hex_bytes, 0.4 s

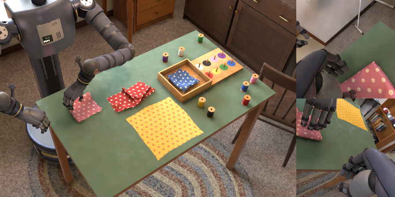R -420 1195 866, 4 100 1, 100 -4 8, 11, tips 15 34 124, 21 60 125, 4 60 125, -12 61 121, -27 63 109. L -301 1238 1046, 3 100 2, 83 -4 55, 40, tips 15 -19 124, 21 -75 125, 4 -74 125, -12 -75 121, -28 -78 109. Base. Camera 1310, 3 75 66, 100 -4 0

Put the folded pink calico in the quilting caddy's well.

7FA7F6800800800800E2080080080080080080080080080080080080080080080080C71986C800800800941800800800800800800800800800800800800800800800800800800
